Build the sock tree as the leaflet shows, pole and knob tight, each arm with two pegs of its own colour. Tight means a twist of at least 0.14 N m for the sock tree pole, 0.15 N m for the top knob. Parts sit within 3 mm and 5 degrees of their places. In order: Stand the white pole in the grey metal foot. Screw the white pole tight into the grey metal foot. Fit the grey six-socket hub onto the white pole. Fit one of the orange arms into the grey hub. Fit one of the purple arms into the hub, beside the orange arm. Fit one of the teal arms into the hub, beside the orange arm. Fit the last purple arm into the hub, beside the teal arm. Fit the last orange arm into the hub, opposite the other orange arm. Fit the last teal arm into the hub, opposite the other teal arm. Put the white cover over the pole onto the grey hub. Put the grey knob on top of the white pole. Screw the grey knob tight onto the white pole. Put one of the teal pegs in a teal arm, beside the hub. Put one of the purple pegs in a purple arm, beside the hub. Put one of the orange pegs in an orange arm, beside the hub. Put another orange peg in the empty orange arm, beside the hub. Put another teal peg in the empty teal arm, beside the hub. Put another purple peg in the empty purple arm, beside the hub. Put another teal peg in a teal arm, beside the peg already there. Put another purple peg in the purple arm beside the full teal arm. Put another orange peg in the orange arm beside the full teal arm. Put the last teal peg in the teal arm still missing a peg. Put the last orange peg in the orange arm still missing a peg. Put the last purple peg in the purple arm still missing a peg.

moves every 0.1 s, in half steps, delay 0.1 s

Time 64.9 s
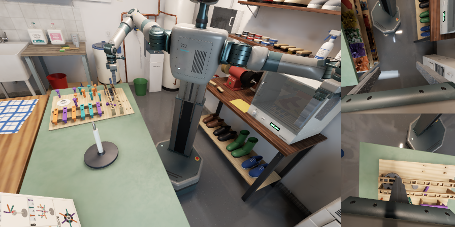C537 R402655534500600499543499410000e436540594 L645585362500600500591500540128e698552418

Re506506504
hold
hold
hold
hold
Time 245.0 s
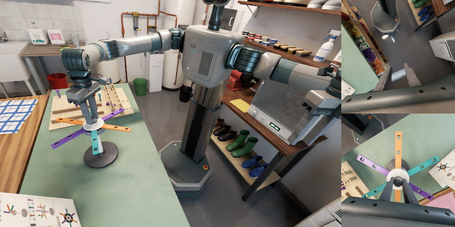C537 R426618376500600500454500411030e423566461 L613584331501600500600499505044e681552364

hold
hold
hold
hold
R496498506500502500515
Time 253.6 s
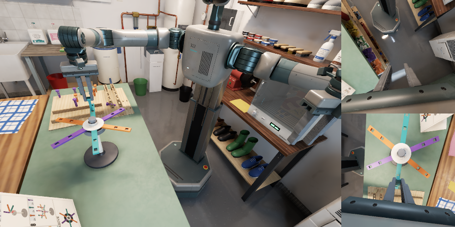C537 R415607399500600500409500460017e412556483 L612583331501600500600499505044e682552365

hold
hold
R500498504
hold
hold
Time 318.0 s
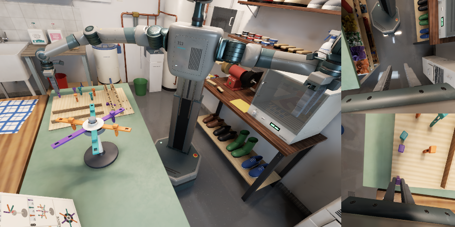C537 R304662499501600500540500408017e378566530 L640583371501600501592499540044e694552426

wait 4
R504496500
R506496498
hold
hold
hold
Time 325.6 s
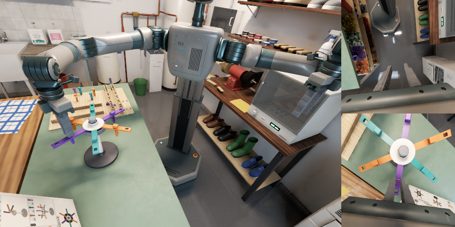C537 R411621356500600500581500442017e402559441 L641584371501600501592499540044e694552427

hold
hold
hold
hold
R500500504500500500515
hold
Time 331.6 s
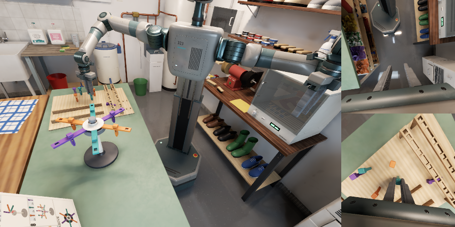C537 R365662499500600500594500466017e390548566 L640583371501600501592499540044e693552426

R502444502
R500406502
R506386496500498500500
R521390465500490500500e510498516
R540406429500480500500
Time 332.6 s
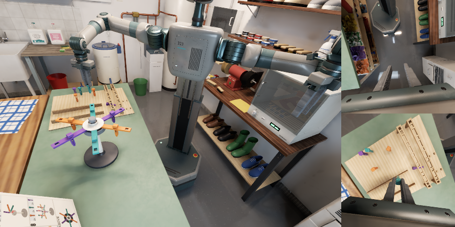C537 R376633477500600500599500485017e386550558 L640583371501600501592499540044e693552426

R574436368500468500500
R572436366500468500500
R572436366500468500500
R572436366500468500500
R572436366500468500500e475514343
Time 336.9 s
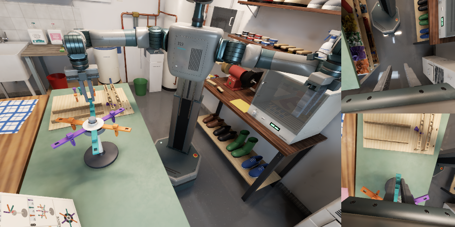C537 R410618411501600502591499541017e378563488 L641583371501600501592499540044e693552426

R500534504e500510504
R500524504e500504502
hold
R500504502
hold
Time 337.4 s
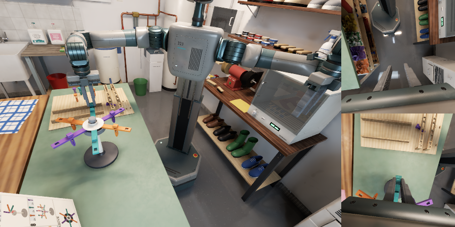C537 R410623411501600501591499541017e378564489 L641583371501600501592499540044e694552426

hold
R500502502500500500515
hold
hold
hold
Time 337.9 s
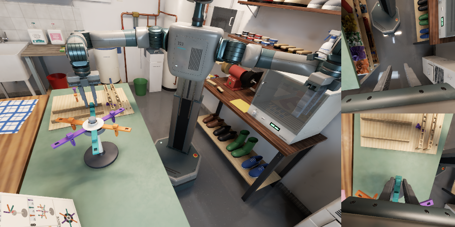C537 R410623411500600501591499541032e378564489 L640584371501600501592499540044e694552426

R500494504
R500472502
R496450506500504500500
R475444531500518500500
R452460561500534500500
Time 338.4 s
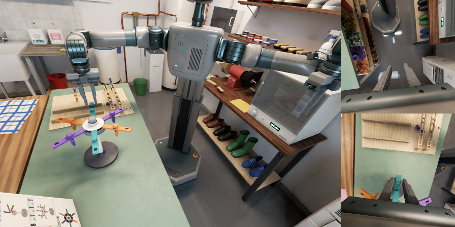C537 R409618412500600501592499539032e378562490 L641584371501600501592499540044e694552426

R427490594500548500500
R409518615500554500500
R402538627500556500500
R398546629500556500503
R398548629500558500500
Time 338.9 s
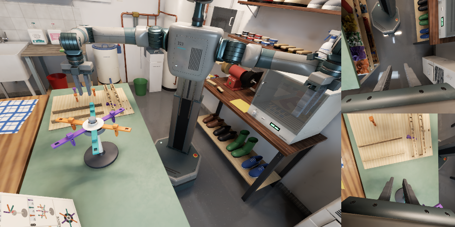C537 R390621436501600501600499500035e376560516 L640583371501600501592499540044e694552426

R400548627500558500500
R400548629500556500500
R400548629500556500500
R398546629500556500500
R398546629500556502500
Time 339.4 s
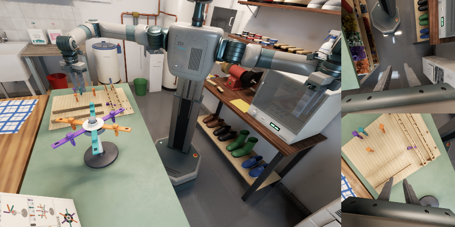C537 R372630458502600500594498465035e380555542 L640583371501600501592499540044e693552426

R398546629500556502500e529474589
R398548629500556502500
R400548629500556502500
R400548629500556502500
R400548629500556502500
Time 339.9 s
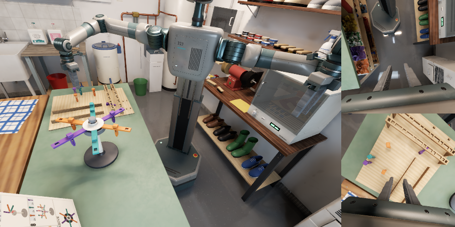C537 R349641486501600500570499429035e386550558 L640583371501600501592499540044e693552426

R400546629500556502500
R400546627500558502500
R405548619502556502500
R427548592502546502500
R450546563502532502500
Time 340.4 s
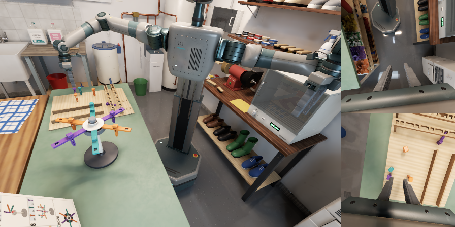C537 R331651509502600500540499408035e388548561 L640583371501600501592499540044e693552426

R475534533
R490518514500508502500
R498504504
hold
hold
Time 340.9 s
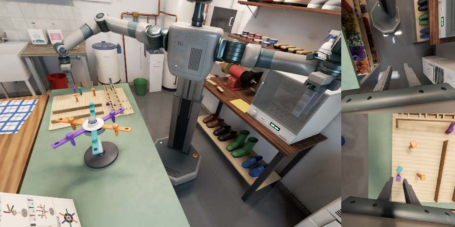C537 R328655512501600500535499406035e387549560 L640583371501600501592499540044e693552426

hold
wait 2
R504498500
hold
R504498500
hold
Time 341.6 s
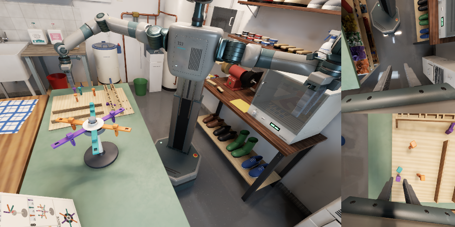C537 R329655512501600500535500406035e387549560 L640583371501600501592499540044e693552426

hold
R502514500
R502528502500502502500
R502540502
R500538502
R500528502
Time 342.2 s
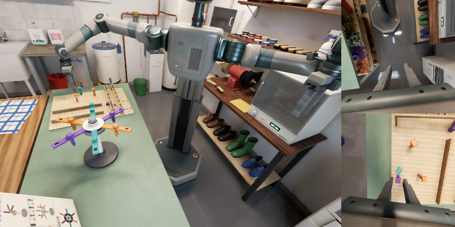C537 R329660512500600500534500406035e386550558 L640583371501600501592499540044e693552426

hold
hold
R502498500500500500474
hold
hold
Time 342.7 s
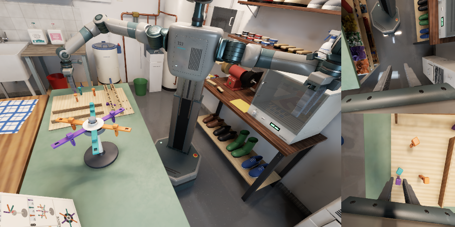C537 R329662512500600500534500406017e386551557 L640583371501600501592499540044e693552426

hold
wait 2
R502468502
R502438502e513488526
R504398500e521480539
R516382492500498500500e523478541
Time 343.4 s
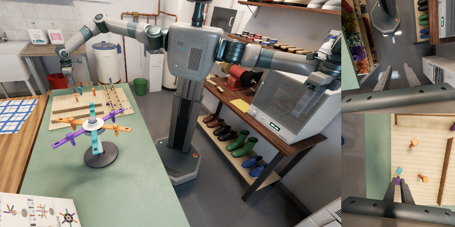C537 R329655511500600500534500406017e387549560 L640583371501600501592499540044e693552426

R547392463500494500500e521484537
R584418432500488500500e513486522
R613442403500482500500e506492510
R629452392500480498500e498498496
R635454388500480498500
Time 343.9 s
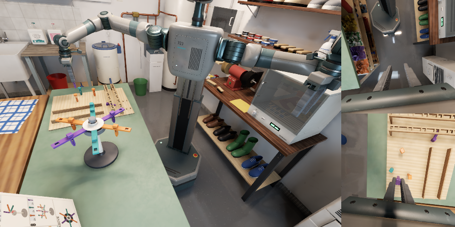C537 R344638498499600500541501409017e390546565 L640583371501600501592499540044e693552426

R635454388500482498500
R635454388500482498500
R635456388500480498500
R635456386500480498500
R635456386500480498500
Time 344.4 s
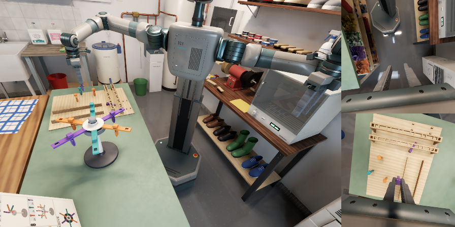C537 R368630478499600500552501414017e386549558 L640583371501600501592499540044e693552426

R635454386500480498500
R635454386500480498500
R633454388500482498500
R633456388500482498500
R633454388498482498500e473534335
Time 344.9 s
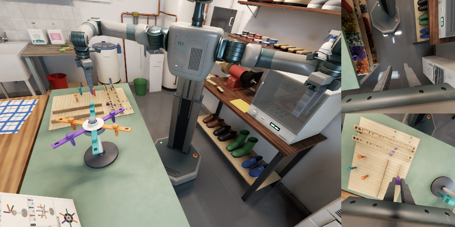C537 R394621454499600500563501422017e378557534 L640583371501600501592499540044e693552426

R633456388500480498500e481528324
R633454388500480500500e491516316
R633454390500480500500
R633454390500480500500
R633454390500482498500e534496305
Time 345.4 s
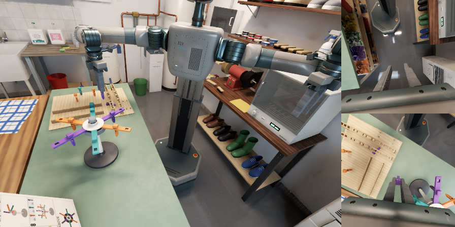C537 R421612431499600500572501431017e377561497 L640583371501600501592499540044e693552426

R631456390500482498500e545472315
R625460396498482498500e555464328
R600480417498484500500e550474368 Le500500498
R570500444498488500500
R537510471
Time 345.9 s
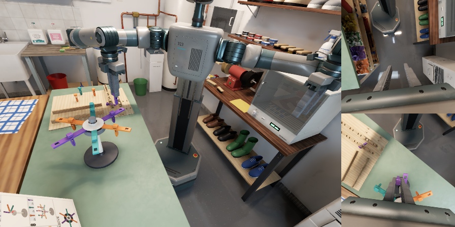C537 R446606409499600501581501441017e386556465 L641584371501600501592499540044e693552426

R516510490
hold
hold
hold
hold
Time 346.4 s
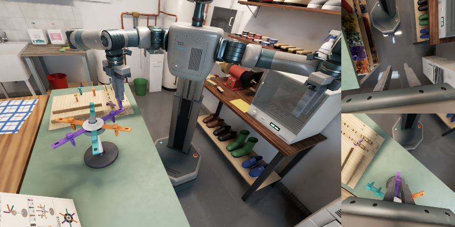C537 R448607407500600500581500442017e387557463 L641583371501600501592499540044e694552426

hold
hold
R494498506
hold
hold
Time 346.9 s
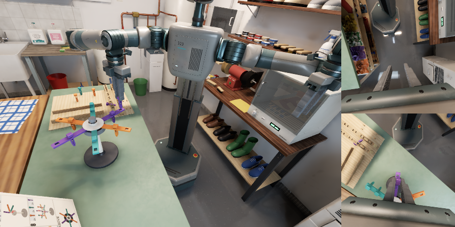C537 R448607408500600500581500442017e387557463 L641584371501600501592499540044e694552426

hold
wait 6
R498506502498500498500
R498514502
R498520502498500496500
R498520502
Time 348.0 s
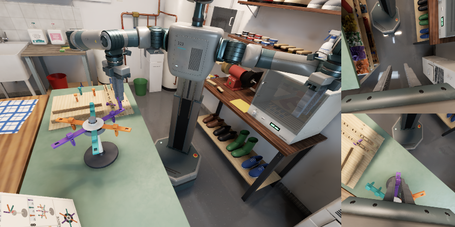C537 R448608407500600500581500442017e386558464 L641584371501600501592499540044e694552426

hold
hold
hold
hold
R498512504
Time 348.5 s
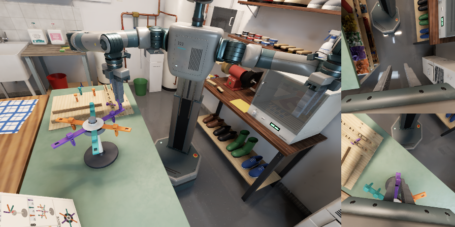C537 R448610407501600499581498442017e386559465 L641584371501600501592499540044e694552426

R498524504
R498534504
R498538502
R500538502
R500540502
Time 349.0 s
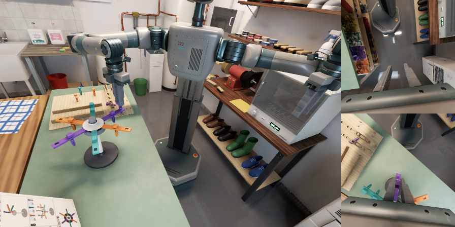C537 R448617407501600499581499442017e386563466 L641584371501600501592499540044e694552426

R500538504
R498534504
R498524504
hold
hold
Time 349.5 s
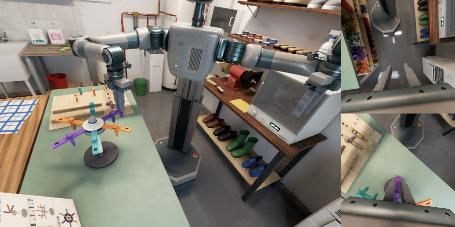C537 R448623407501600499581498442017e386566466 L641584371501600501592499540044e694552426

hold
R500502502500500500515
hold
hold
R498498504
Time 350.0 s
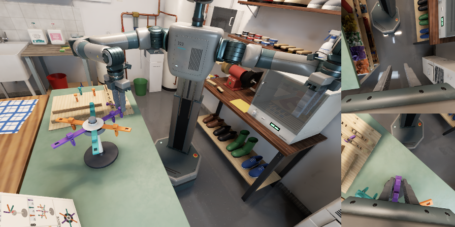C537 R448623407501600499581499442032e386566466 L641584371501600501592499540044e694552426

R498492504
R498468504
R494444508
R473432535
R446438570
R417462606500498500500
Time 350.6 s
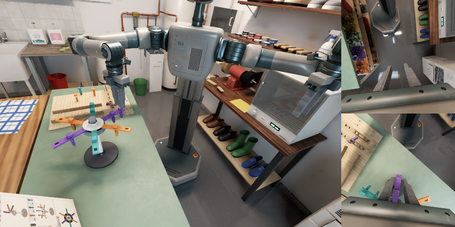C537 R446615410501600499581499442032e384562471 L641584371501600501592499540044e694552426

R400484629
R392508641
R390522643502500500503
R392534641
R394542639502500502500
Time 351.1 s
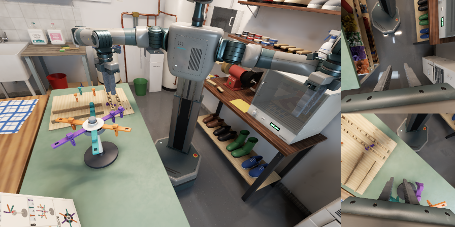C537 R426614435501600499582498443035e376560508 L640583371501600501592499540044e694552426

R396550635
R396556635500498502500
R396560635
R396562635
R396560635e558458648
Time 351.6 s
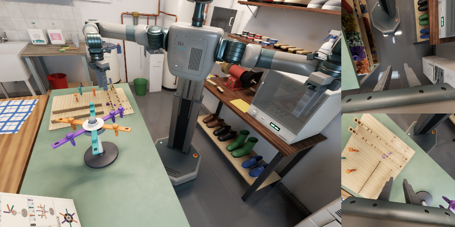C537 R405625462501600499582498443035e382553547 L641583371501600501592499540044e693552426

R398560635
R396560633
R398562635500498502500
R396562635
R398562635e548472565
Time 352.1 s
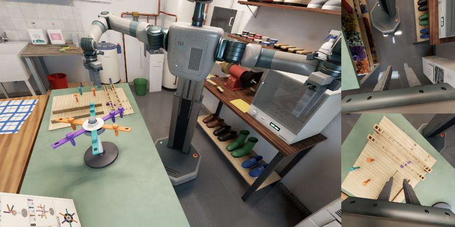C537 R384638488501600499583498444035e394545571 L640583371501600501592499540044e693552426

R398562633e542480553
R404562625e529490535
R425560600502500502500e515496518
R448554570e504500506
R473538539
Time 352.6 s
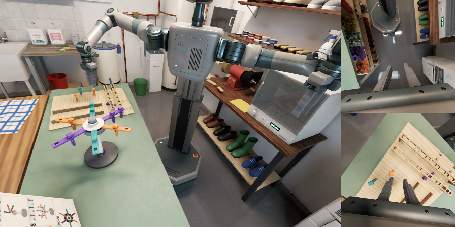C537 R365651512501600499583499444035e399542578 L640583371501600501592499540044e693552426

hold
hold
hold
hold
hold
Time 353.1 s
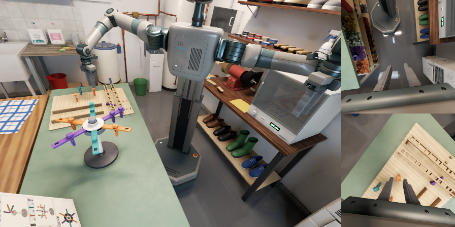C537 R363655515500600500583500444035e399542578 L640583371501600501592499540044e693552426

hold
R502500500
R504500500
hold
hold
hold
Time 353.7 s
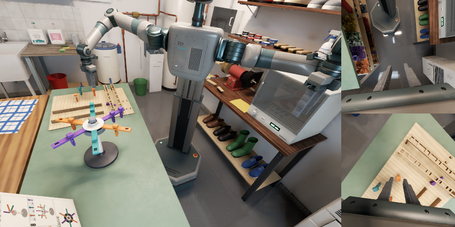C537 R363655515500600500583500444035e399542577 L640583371501600501592499540044e693552426

R502514502498494500500
R502528502498488500500
R502540502498488500500
R500540500
R500528502
R500514502500498502500
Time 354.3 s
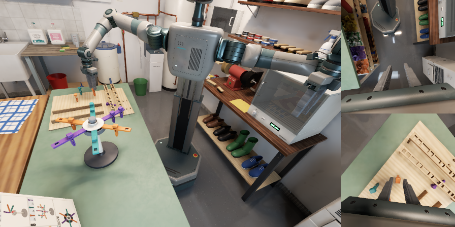C537 R363661515501600499586499449035e397544575 L640583371501600501592499540044e693552426

hold
R502500502500500500474
R502498502500500500500
hold
hold
